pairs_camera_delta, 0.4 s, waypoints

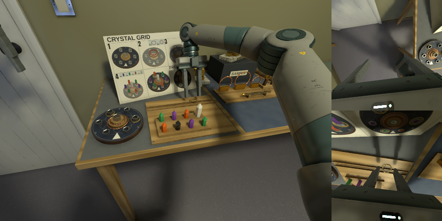R 126 -75 638, 9 96 26, 98 -13 16, 51. L -519 -124 408, 0 79 62, 98 -13 17, 128. Base. Head -12 38. Camera 369, 0 -79 -62

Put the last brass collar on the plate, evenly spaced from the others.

R: position x=+2 y=+17 z=+5 rotation rx=+1.5 ry=-0.3 rz=+0.4 | L: position x=+0 y=+0 z=+0 rotation rx=+0.1 ry=+0.0 rz=+0.0 | base forward=+0 left=+0 turn_left=+0.0
